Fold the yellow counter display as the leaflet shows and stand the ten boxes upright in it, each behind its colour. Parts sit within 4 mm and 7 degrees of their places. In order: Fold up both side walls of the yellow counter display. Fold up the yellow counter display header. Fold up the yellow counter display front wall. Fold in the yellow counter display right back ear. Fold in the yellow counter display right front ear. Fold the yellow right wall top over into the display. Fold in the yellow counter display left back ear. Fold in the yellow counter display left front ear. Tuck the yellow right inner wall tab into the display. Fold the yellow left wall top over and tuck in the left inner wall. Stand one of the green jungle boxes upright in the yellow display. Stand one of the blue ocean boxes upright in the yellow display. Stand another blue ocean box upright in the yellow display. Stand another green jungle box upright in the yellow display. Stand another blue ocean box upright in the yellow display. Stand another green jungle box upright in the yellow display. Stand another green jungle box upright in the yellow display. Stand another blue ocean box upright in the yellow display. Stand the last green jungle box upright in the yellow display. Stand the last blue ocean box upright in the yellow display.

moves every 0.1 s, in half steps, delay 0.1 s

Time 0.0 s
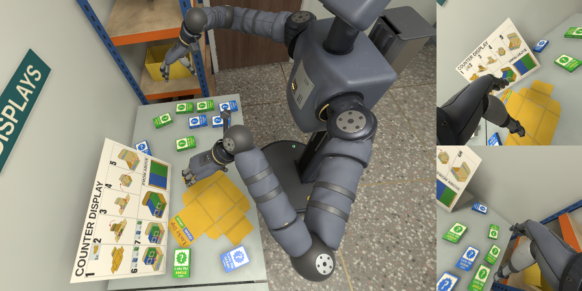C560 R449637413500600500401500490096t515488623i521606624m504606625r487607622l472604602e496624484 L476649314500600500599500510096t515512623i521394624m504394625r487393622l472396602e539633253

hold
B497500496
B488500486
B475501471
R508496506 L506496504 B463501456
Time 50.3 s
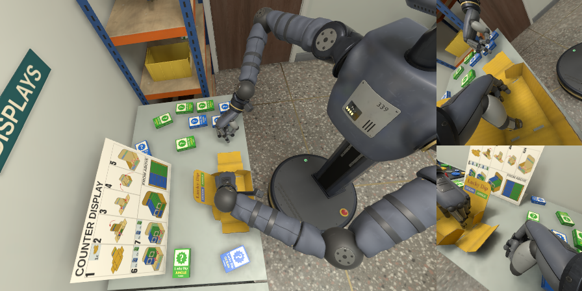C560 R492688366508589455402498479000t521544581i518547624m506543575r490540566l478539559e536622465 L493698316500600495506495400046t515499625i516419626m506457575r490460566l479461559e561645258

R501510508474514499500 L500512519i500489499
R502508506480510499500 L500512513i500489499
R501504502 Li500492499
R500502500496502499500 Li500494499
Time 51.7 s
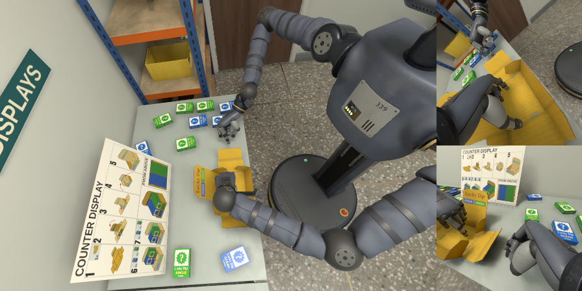C560 R492690364505579438401497488000t521544581i518547624m506543575r490540566l478539559e540623468 L493695311500600494503494400052t515499625i516407625m506457575r490460566l479461559e560644257

R501544474485498499500e497544484 L503530471500502500500
R501546474487498498500 L502524495
R501532466491500499500 L500514500i499500500
R502518459 L499512498497500499500
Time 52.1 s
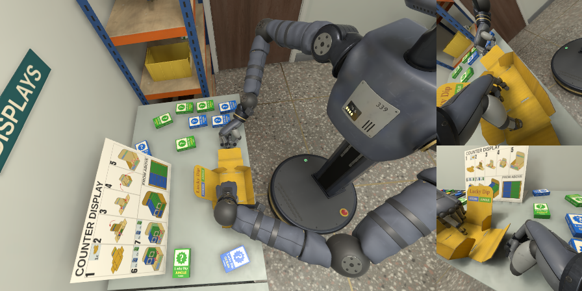C560 R493698357506573432401496488000t521544581i518547624m506543575r490540566l478539559e539632464 L494698305499600495501495400051t515499625i515409625m506457575r490460566l479461559e563645254

R502508457
R499494462502500499500 L499512498i499499500
R499480466504500501500
R500474464513500502500
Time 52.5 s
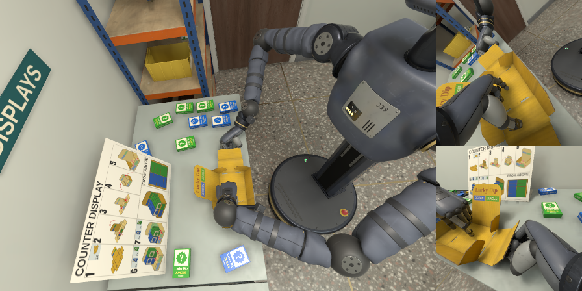C560 R494698349506573432401497488000t521544581i518547624m506543575r490540566l478539559e536640459 L494698305500600495501496400051t515499625i515408625m506457575r490460566l479461559e563645254

R502476457524502502500i499501500
R502482457531502504500
R502488463535500502500 Li499498500
R501490472530500502500
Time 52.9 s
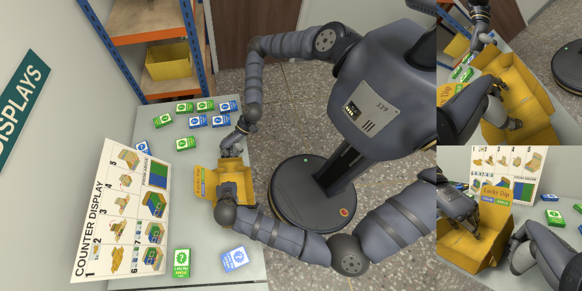C560 R494694342504582443401496489000t521544581i517546624m506543575r490540566l478539559e529642451 L494698305500600495501495400051t515499625i515408625m506457575r490460566l479461559e563645254

R501492480524500502500e468506458
R500498489513500502500i499503501
R497502499
R495510523494500500500i499504501
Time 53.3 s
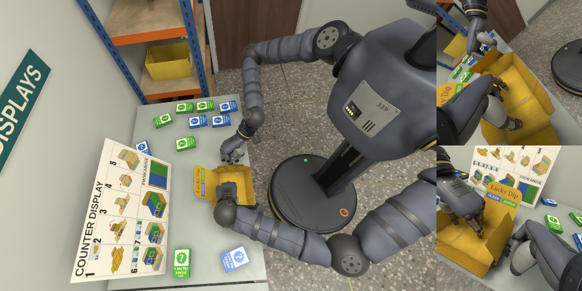C560 R494693338502591458401497488000t521544581i517547624m506543575r490540566l478539559e523644443 L494698305500600496501496400052t515499625i515408625m506457575r490460566l479461559e563645254

R495516546489500500500 Li500499500
R495514563494496496500
R494502568502492495500
R493488558516488498500i500502501
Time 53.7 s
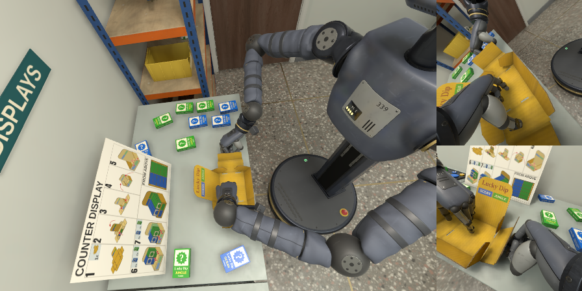C560 R494695348505589455401498486000t521544581i517547624m506543575r490540566l478539559e527640451 L494698305500600496501496400051t515499625i515408625m506457575r490460566l479461559e563645254

R493478541527484499500
R495468527534482499500i500501500
R495464523532482499500
R496468518525484499500 Li499499500
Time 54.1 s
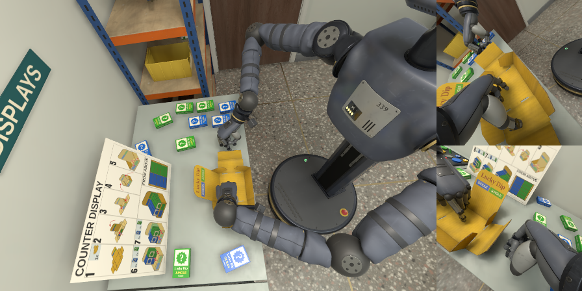C560 R493690358509596473403502475000t521544581i517548624m506543575r490540566l478539559e527631456 L494698305500600496501496400052t515499625i515408625m506457575r490460566l479461559e563645254

R496478514519488500500i500499500
R498488507511492500500i500498500
Ri500499500
Ri500501500
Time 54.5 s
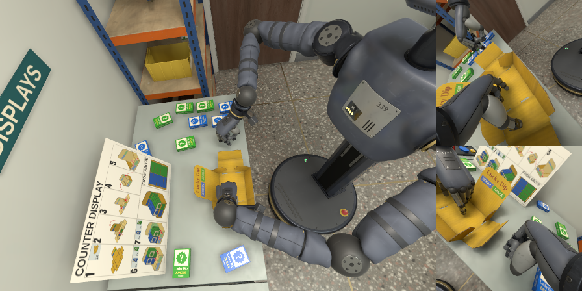C560 R493685361510598485406505468000t521544581i517547624m506543575r490540566l478539559e525627455 L494698305500600496501496400051t515499625i515408626m506457575r490460566l479461559e563645254

Ri500501500
hold
hold
Rt500501502i499505502 Li499498500
Rt499499517i497519505
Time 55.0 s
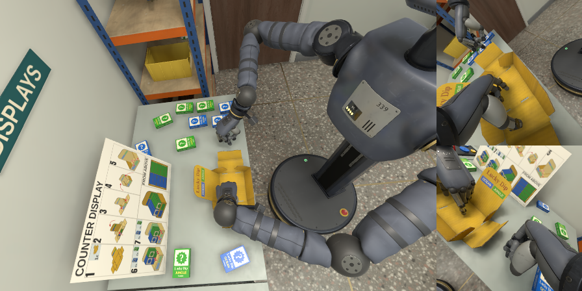C560 R493685361510598485406505468000t521544581i518545624m506543575r490540566l478539559e525627455 L494698305500600496501496400051t515499625i515408626m506457575r490460566l479461559e563645254

Rt497482538i497539505
Rt495454541i498548501l501500500
Rt496449527i500542496
Rt498461507i501526495
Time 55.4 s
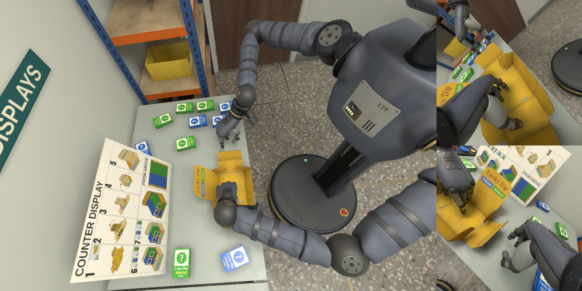C560 R493685361510598485406505468033t517518623i515588628m506543575r490540566l478539559e525627455 L494698305500600496501496400051t515499625i515408626m506457575r490460566l479461559e563645254

Rt499481498 Li499498499
Rt499492498
hold
hold
R497496499504492499500t500512501i500492501 L500498500497494499500
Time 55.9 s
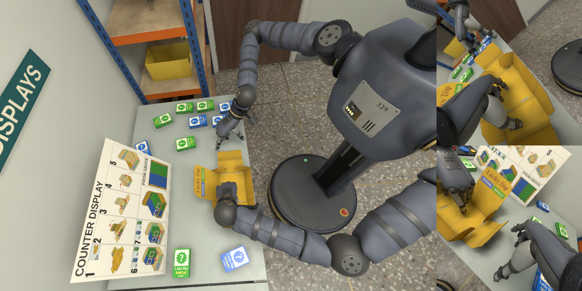C560 R493685361510598485406505468071t515488623i516606624m506543575r490540566l478538559e525627455 L494698305500600496501496400052t515499625i515407625m506457575r490460566l479461559e563645254

R499490496506482500500t500516502i499488502 L500486500497488497500
R500482494509474501500t500515501i500488501 L498480501501476496500i500500501e508492480
R502478495511466502500t500511500i500493499e489478498 L498478501503466497500i501501501
R502474495511462502500t500510500e488476496 L501482497505462496500
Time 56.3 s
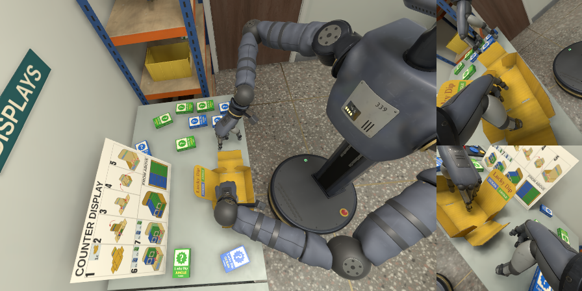C560 R493684360512599491410507457051t515502625i515593627m506543575r490540566l478538559e524626455 L493696305502600495510495401052t515499625i514406625m506457575r490460566l479461559e564644252

R502474493511462502500t500512500i500493499e489484493 L501484497507462495500
R502478493511462502500t500511500i500489500 L501488497507460495500i500501500
R502478493511462502500t500510500i500488500 L499488498508460497500
R503478490509462501500t500502500i500489500 L501488497508462497500
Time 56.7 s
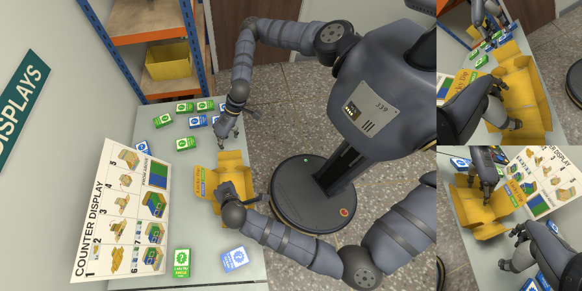C560 R493679359511599501423509437037t515513625i515587625m506543575r490540566l478538559e522623454 L494693305506600500534498406052t515499625i515407626m506457575r490460566l479461559e568645247

R504480486503462503500t500501500i500495500 L503486497508462497500
R503484484498462505500t500502500i500495500 L503488497508462497500
R504488482493462505500t500503499i500496499m500500499 L502488495508460499500
R503490478491462503500t501512498i501487498m500500497r500501498l501501498 L503488497508460499500
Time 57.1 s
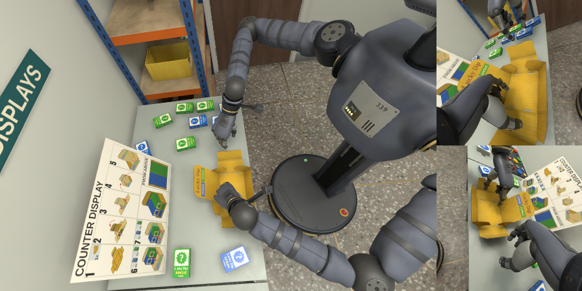C560 R494674357507599508446511417025t515519625i515575626m506543575r490540566l478538559e520621452 L494690304507599508562502422052t515499625i515408626m506457575r490460566l479461559e573647243

R504492475489462504500t500503499i500497499m500501500r500500499l501501500 L507490495508462499500
R504492475489462504500t500508499i500492499m500500499r500500498l501501499 L508490493508462499500
R504494475489462504500t499495501i499506501m500500502r500500501l500500501 L508492493507462502500
R503494471489462504500r500500501 L510494492507462502500
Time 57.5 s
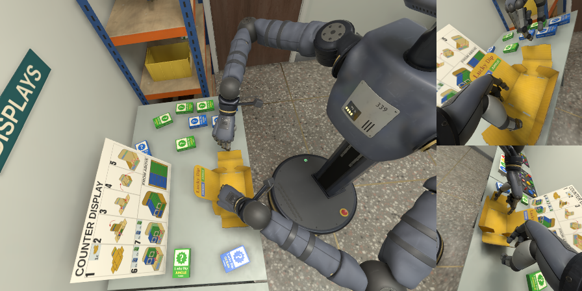C560 R494672352502600502471503404015t516526623i516567624m506544573r490540565l479539559e519622451 L495687304503599516582506443051t515499625i515408626m506457575r490460566l479461559e579649239

R504496464491462503500 L510494492507460502500
R504500441496468501500 L510494492507460502500
R505504418504474501500 L512494492507462502500
R507514400511486502500e443518393 L511496490508462504500
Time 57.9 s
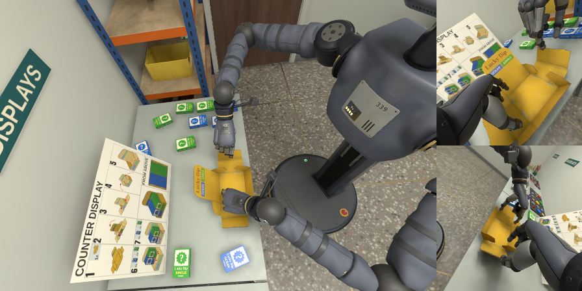C560 R495671343500600496497496400021t515522624i515572625m506543574r490540566l479539559e515624445 L497686302496598520595510469051t515499625i515408626m506457575r490460566l479461559e586652237

R507528400516496503500e450514388 L511496490508460504500
R505552430511500502500e471518419 L513494493508462504500
R502574465504500501500e493530458 L511492496506464504500
R501586491 L508496499503470503500
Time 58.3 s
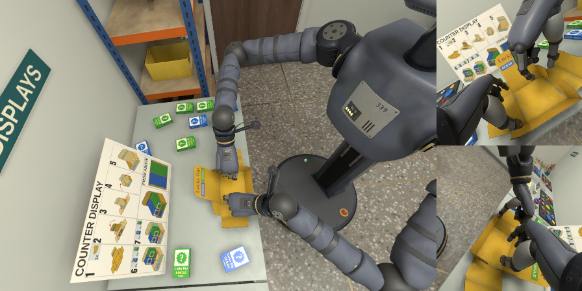C560 R496676325500600505504505400021t515521624i515572625m506543575r490540566l479539559e505628424 L499685300489597524599513495051t515499625i515408626m506457575r490460566l479461559e591658239

R499586498 L504498501501476504500
R499578498 L503498497
R501562497 L503500497500496500500
R501534497
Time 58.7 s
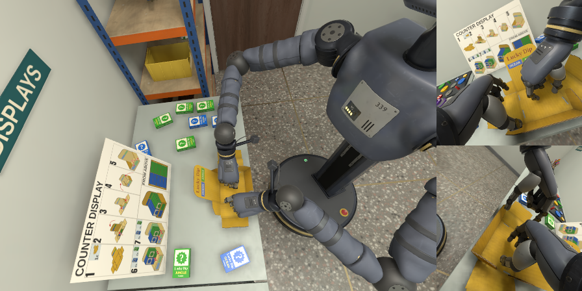C560 R496694323500600506504506400021t515521624i515572625m506543575r490540566l479539559e507636421 L500684300481595523598516515051t515499625i515408626m506457575r490460566l479461559e593662241

R499514503
hold
Ri499504501
hold
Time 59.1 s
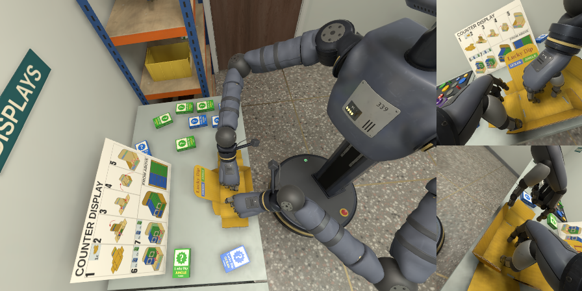C560 R496698322499600504504504400020t515521624i515570625m506543575r490540566l479539559e508638420 L500684300481595523597516516051t515499625i515408626m506457575r490460566l479461559e593662241

Ri499505501
hold
Ri499506502 L496502499
hold
Ri499507502
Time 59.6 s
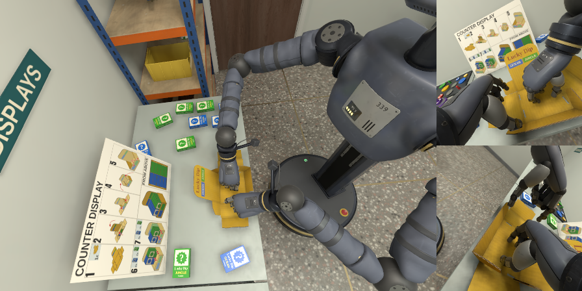C560 R496698322500600504504504400020t515521624i515570625m506543574r490540566l479539559e508638421 L500684300481596523598516516051t515499625i515408626m506457575r490460566l479461559e593662241

hold
Ri499508501
L497500499t500501499i500498499
Ri499509501 Lt500510499i501488496m499496512r500501504l500500501
Lt500524493i503475490m498473534r498491529l500500515
Ri499510501 Lt498530487i505468484m498435538r495455548l497480540
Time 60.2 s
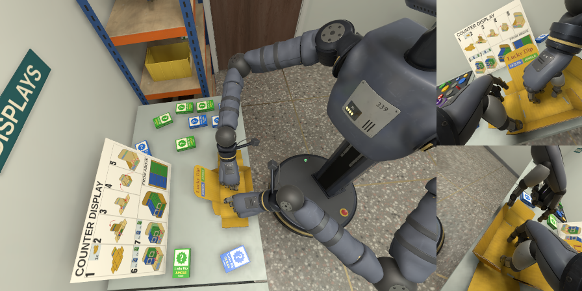C560 R496698322500600504504504400020t515521624i515570625m506543574r490540566l479539559e508638421 L500684300481596523598516515055t515501624i515405625m506456577r490460567l479461560e593662241

Lt500527485i505477488m499421522r494419537l492438540
Lt499516488i504485490m500441502r498424513l489416510
Ri498510501 Lt501508492r501453494l490433487
Ri498511501 Lm500489495r504484493l498468479
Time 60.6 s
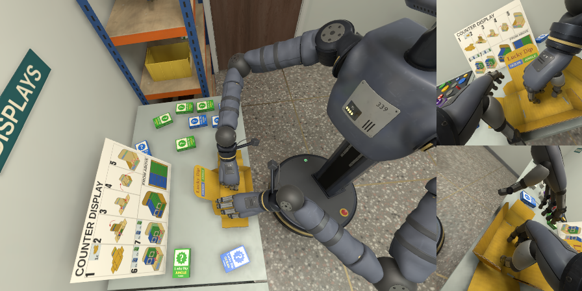C560 R496698322500600504504504400021t515521624i515571625m506543575r490540566l479539559e508638421 L500684300481596523598516515096t514535609i521372609m504377612r485384612l470393599e593662241

Li500499499r502489494l501491490
L498510501
R499514503i498512501 L498526505501500502500r500495497
L496542508501498504500
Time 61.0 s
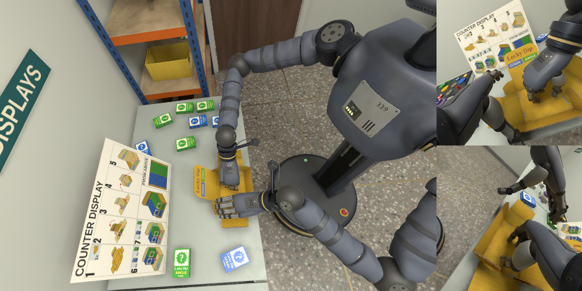C560 R496698322500600504504504400021t515521624i515571625m506543575r490540566l479539559e508638421 L500685300481595523597516516096t515536606i521370607m504370609r488370605l470376585e593662241

L497548510501498504500e517516511
L487534507499500504500
Ri499513500 L471512497
L462494494501500497500
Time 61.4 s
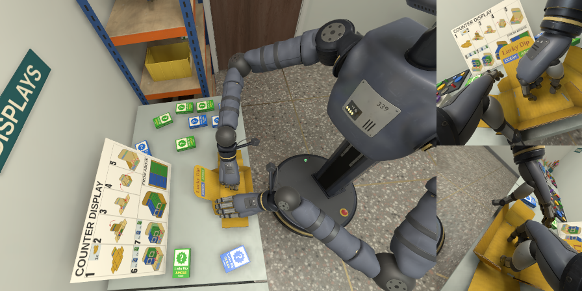C560 R496698322499600504504504400021t515521624i515571625m506543575r490540566l479539559e508638421 L498692302478595523597519516096t515537606i521370607m504370608r487369605l470376585e595665244

L463484492502500489500
L469484492502500482500
L476484492503500480500
Ri498512502 L486492496505498479500
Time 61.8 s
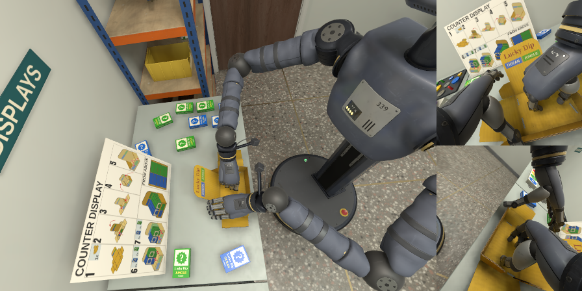C560 R496698322500600504504504400021t515521624i515572624m506543575r490540566l479539559e508638421 L492690300485596524598512516096t515537606i521370607m504370608r487369605l470376585e588662245

L493504498503498480500
L497516503503500480500
Ri498513501 L498524505505502477500
Ri498513501 L499524504505500477500
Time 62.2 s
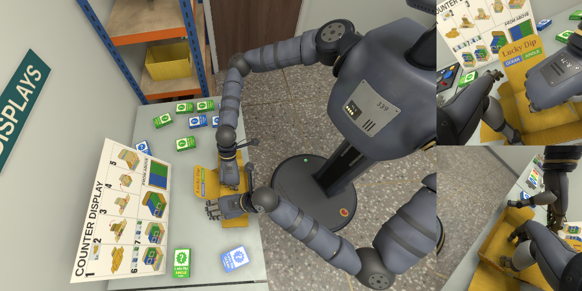C560 R496698322499600504504504400021t515521624i515572625m506543574r490540566l479539559e508638421 L491690301499596526599496517096t515537606i521370607m504370608r487369605l470376585e581659247

L499520503503500480500
L505512502
L521504499499500498500
L533500497499500504500
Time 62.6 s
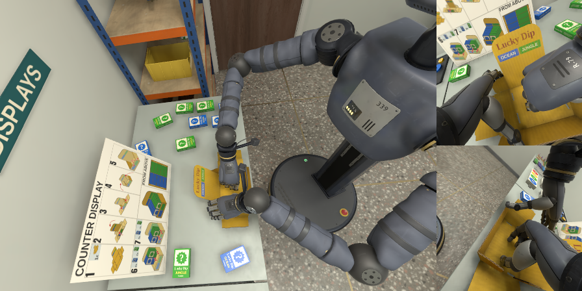C560 R496698322500600504504504400021t515521624i515572625m506543574r490540566l479539559e508638421 L493693302512595529597483516096t515537606i521370607m504370608r487369605l470376585e578658249

Ri498514501 L535498498498500507500
L527502499499500509500
L513506500498500513500e525508487
L503512501497500516500e522508490
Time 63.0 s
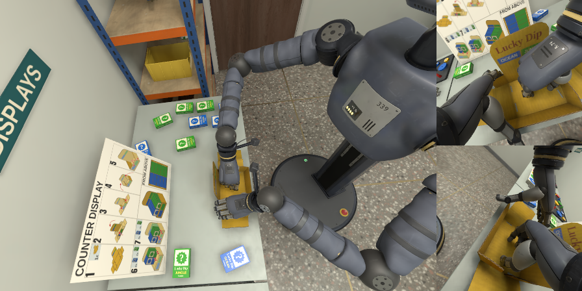C560 R496698322500600504504504400022t515521624i515572625m506543574r490540566l479539559e508638421 L499693302506596528598489516096t515537606i521370607m504370608r487369605l470376585e584660246

L499512503497500516500
L492514501500500511500
L477514502501500502500
L477518502501500496500
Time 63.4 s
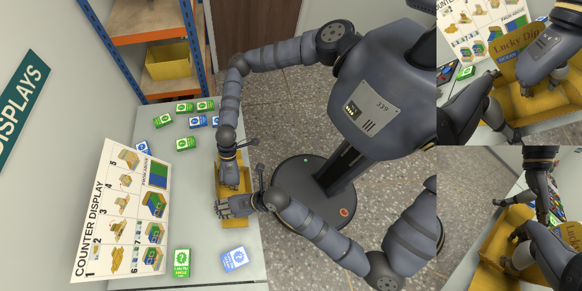C560 R496698322499600504504504400022t515521624i515572626m506543574r490540566l479539559e508638421 L498696302497596526599499517096t515537606i521370607m504370608r487369605l470376585e588662245

L491522503
R498502501 L503522503
R498482501
R499450498i499509500
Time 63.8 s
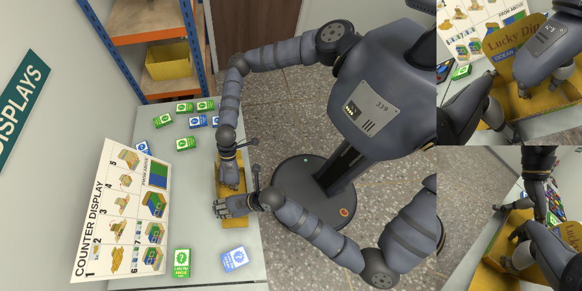C560 R496698322500600505504505400026t515521624i514581626m506543575r490540566l479539559e508638421 L497699303499597526599497517096t515537606i521370606m504370608r487369605l470376585e587663247

R499414498i501494500
R500402513500500500500i502488499
R499406532494500500500 Li499501501
R496428559487500498500i501493499e518462574
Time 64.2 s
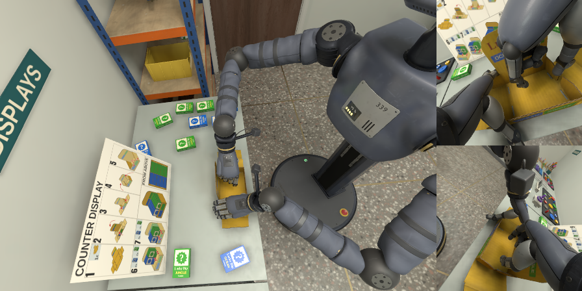C560 R496683323499600505504505400025t515521624i514579626m506543575r490540566l479539559e506632423 L497699303499597526599497517096t515537606i521370606m504370608r487369605l470376585e587663247

R495452587480500499500 Li499502501
R495474604476500498500
R495490610471500497500
R494506608469500496500
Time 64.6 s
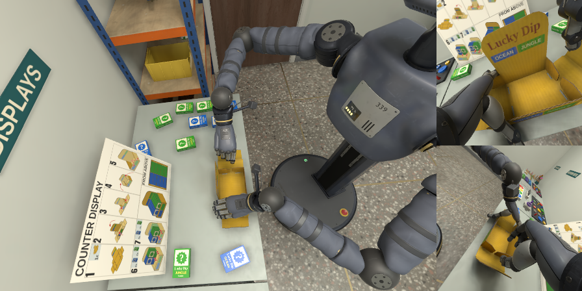C560 R495671342500599489504489401022t515521624i515573625m506543574r490540566l479539559e514625443 L497699303499597526599497517096t515537606i521371607m504370608r487369605l470376585e587663247

R495524606467500497500 Li500500501
R495544593470500498500 Lt500499501
R495564574477500500500
R497572546485500501500
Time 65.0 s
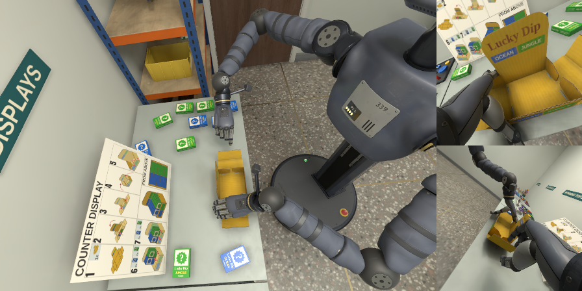C560 R494677362501594467503467406022t515521624i515573625m506543574r490540566l479539559e532621463 L497699303499597526599497517096t515536606i521370607m504370608r487369605l470376585e587663247

R500564517494500500500 L500502500i501501500
R501544502
R501520497
R500506500
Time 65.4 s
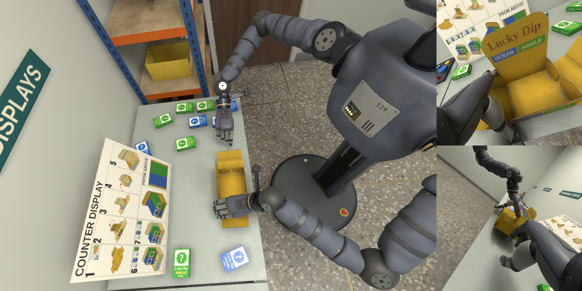C560 R494689366501593463503463407022t515521624i515573625m506543574r490540566l479539559e535624464 L497699303499597526599497517096t515536606i521371607m504370608r487369605l470376585e587663247

hold
Lt500500499
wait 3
Lt500499501i499500500
R502498499
hold
Li500499500
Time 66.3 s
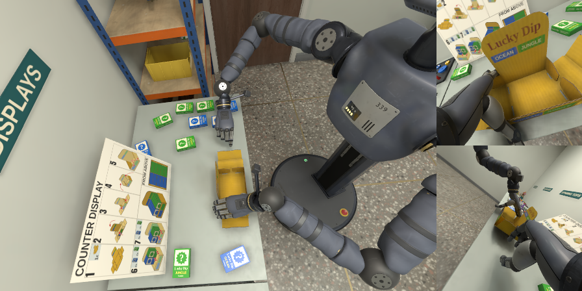C560 R494689366501593463503463407022t515521624i515573625m506543574r490540566l479539559e535625464 L497699303499597526599497517096t515537606i521371607m504370608r487369605l470376585e587663247

Lt500499501
Li500500501
R499502498
R501508480494498500500
R501512461489498500500e485524482
R502500453489498500500 Lt500500501
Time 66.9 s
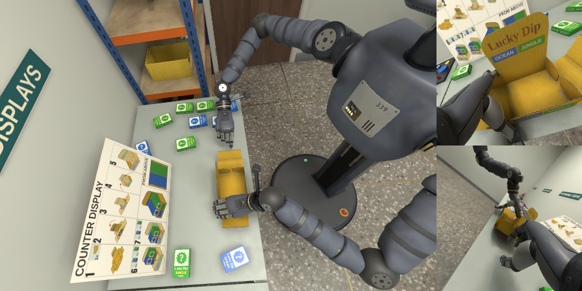C560 R494690363502592460504460408022t515521624i515573625m506543574r490540566l479539559e534626463 L497699303499597526599497517096t515536606i521369607m504370608r487369605l470376585e587663247

R501484449492500501500 Li500502501
R503480450489500500500
R503482450487500498500
R503488450483500500500 Lt501500499
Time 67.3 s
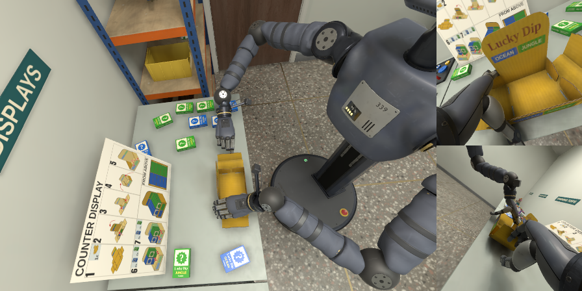C560 R495687352502588453504453412022t515521624i515572625m506543574r490540566l479539559e531630459 L497699303499597526599497517096t515536607i521371608m504370608r487369605l470376585e587663247

R503494448481500500500
R502500451482500498500
R501504455485500499500 Li500500499
R503506461489502500500
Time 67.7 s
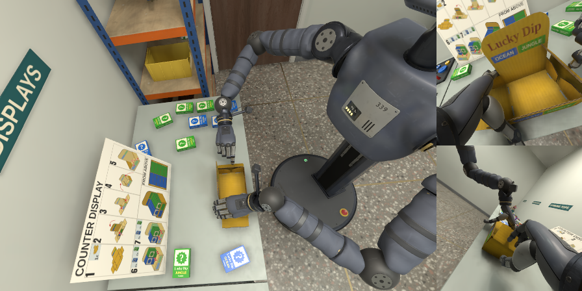C560 R495686341503582442504442418021t515521624i515572625m506543574r490540566l479539559e529638454 L497699303499597526599497517096t516537606i521371608m504370608r487369605l470376585e587663247

R502508463i499501500e490518478
R503510467504500501500e477498478
R501510472515498501500e467482478 Lt499500500
R500514477526500501500e455462476
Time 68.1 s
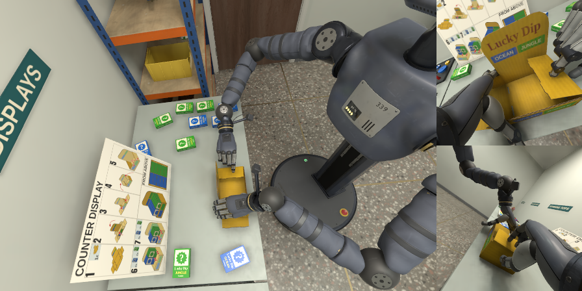C560 R496687334503581442504442419022t515521624i515573625m506543575r490540566l479539559e527642449 L497699303499597526599497517096t516536606i521371607m504370608r487369605l470376585e587663247

R500516483530500502500
R500518489529500503500 Lt500500501
R501520496524500502500t500503500
R501512497522500501500t501507499i501494499m500500499r500500499 Lt500499501
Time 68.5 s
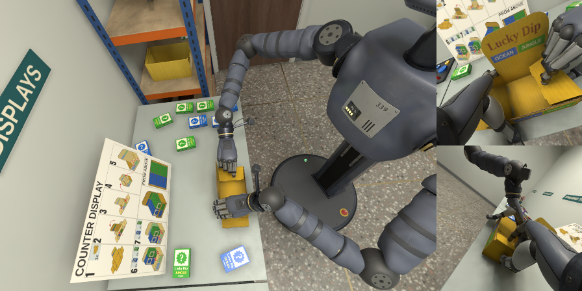C560 R496691331502591459505459409022t515521624i515573625m506543575r490540566l479539559e518634444 L497699303499597526599497517096t515537606i521371607m504370608r487369605l470376585e587663247

R500500500522500501500t501508499i501493499m500500497r500500498l500500498
R499496503517502500500i501492499r500500497 Lt499499500
R499498503513502500500t500506499m500500497 Lt500499500
R501500504511500500500t500506499l501500499 Li500500501
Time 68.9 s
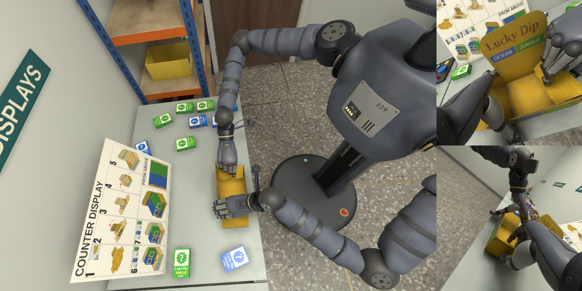C560 R496692332501596472504472404014t515526624i515568625m506543572r490540564l478539558e512626440 L497699303499596526599497517096t514536606i521371606m504370608r487369605l470376585e587663247

R499500504511498500500t500506499i500495499r500501499 Lt501500500
R499500504511500500500i500494499 Li500500501
R499500504509500501500
R500500506506500500500i501494499
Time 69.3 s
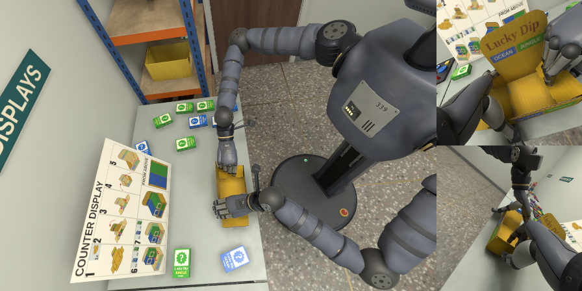C560 R495692333501598479504479402011t515530624i515567625m507543570r490541563l479539557e511624438 L497699303499597526599497517096t515536606i521370607m504370608r487369605l470376585e587663247

R500500506504500501500t500505499i501493499m500500499r500500499l500501499
R500500506t500506499i501492499
R501500502502500499500t500507498i501492498e497492499
Rt501508498i501491498m500501499r500500499l500500499 Lt499500500
